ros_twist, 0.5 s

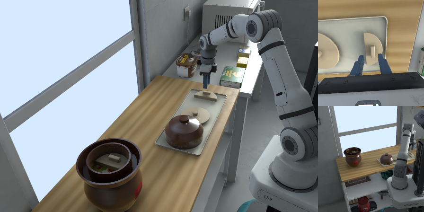R -236 -519 86, 0 0 -100, -97 -25 0, 36. Base. Camera 897 75 819, -65 -52 -56, -60 80 -5

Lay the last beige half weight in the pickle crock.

twist: {linear: {x: -0.012, y: -0.001, z: -0.003}, angular: {x: 0.00, y: -0.01, z: -0.05}}
gripper: {position: 0.036}
cmd_vel: {linear: {x: 0.000, y: 0.000}, angular: {z: 0.000}}
